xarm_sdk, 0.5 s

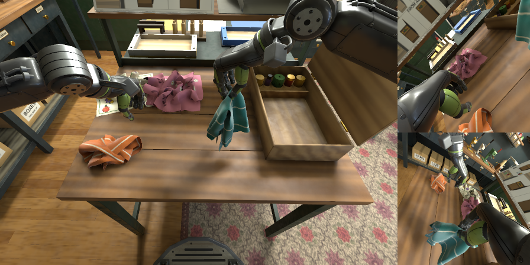R 454 -58 221, 0 0 -100, 48 88 0, 0, tips 15 36 124, 22 48 125, 6 50 126, -13 47 122, -27 49 109. L 468 192 146, 1 0 -100, -96 27 -1, 29, tips 15 -25 124, 21 -69 125, 4 -69 125, -13 -69 122, -27 -71 109. Base. Head 0 52. Camera 98 14 523, 61 -1 -79, 0 -100 1
right.set_servo_cartesian([454.0, -58.3, 221.2, 179.9, 0.1, 151.6])
right.set_gripper_position(0)
right.move_thumb(15.1, 35.6, 124.3)
right.move_index(21.5, 48.3, 125.0)
right.move_middle(5.7, 49.5, 125.8)
right.move_ring(-12.7, 47.3, 121.9)
right.move_little(-27.3, 49.0, 109.2)
left.set_servo_cartesian([468.3, 192.0, 146.4, -179.5, 0.4, -105.8])
left.set_gripper_position(255)
left.move_thumb(15.0, -24.9, 124.1)
left.move_index(21.2, -68.6, 125.0)
left.move_middle(3.9, -68.8, 125.3)
left.move_ring(-12.8, -68.6, 121.9)
left.move_little(-27.5, -70.9, 108.8)
base.move(0.0, 0.0, 0.0)
head.move(0.0, 51.9)

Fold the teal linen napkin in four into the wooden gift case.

right.set_servo_cartesian([461.4, -68.8, 235.9, 180.0, 0.2, 144.4])
right.set_gripper_position(1)
right.move_thumb(18.2, 64.9, 111.2)
right.move_index(19.2, 31.6, 116.8)
right.move_middle(5.2, 39.6, 120.9)
right.move_ring(-12.7, 47.2, 121.9)
right.move_little(-28.0, 49.4, 109.1)
left.set_servo_cartesian([468.4, 192.0, 146.5, -179.5, 0.4, -105.8])
left.set_gripper_position(258)
left.move_thumb(14.7, -24.2, 124.4)
left.move_index(20.9, -69.4, 125.9)
left.move_middle(3.8, -68.3, 125.5)
left.move_ring(-12.2, -68.3, 122.0)
left.move_little(-27.4, -71.0, 108.8)
base.move(-0.1, 0.0, 0.0)
